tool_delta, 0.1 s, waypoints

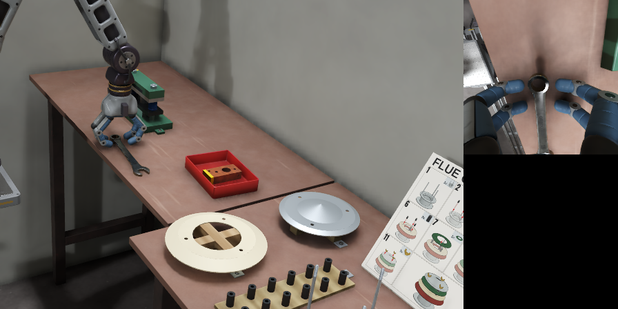R -231 789 1560, -1 100 0, 89 1 45, 43, tips 18 -31 131, 18 29 130, -18 29 130, -18 -29 130. Camera 1650, 5 45 89, 99 -10 0

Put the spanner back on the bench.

R499484413500500500498t500501500i500500500m500501500r500500500
